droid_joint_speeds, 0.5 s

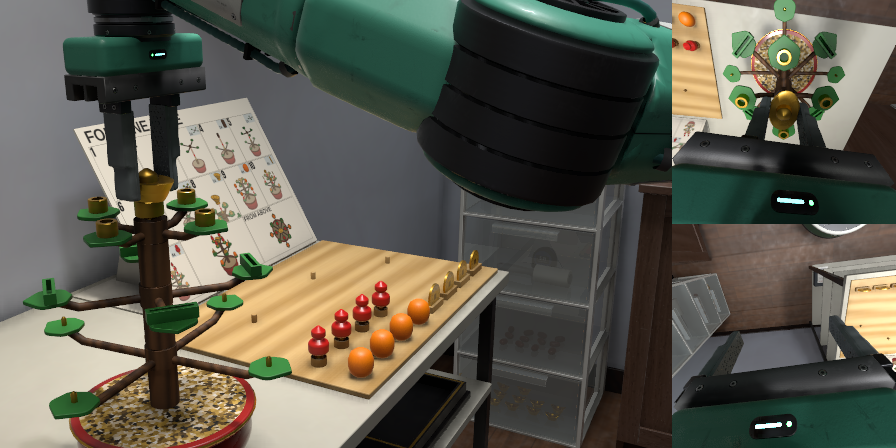R joints 155 75 -128 119 -65 105 -138, 410 -407 342, 0 0 -100, 0 100 0, 110. L joints 102 65 -84 84 -86 107 -168, 597 500 288, 0 0 -100, 14 99 0, 33. Torso joints 584. Base. Camera 184 998 431, 41 -87 -28, -91 -42 -1

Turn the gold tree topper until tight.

[0.00, 0.00, 0.00, 0.00, 0.00, 0.00, 0.00, 0.00, 0.00, 0.00, 0.00, 0.00, 0.00, 0.00, 0.06, 0.45, 0.000, 0.000, 0.000, 0.000]
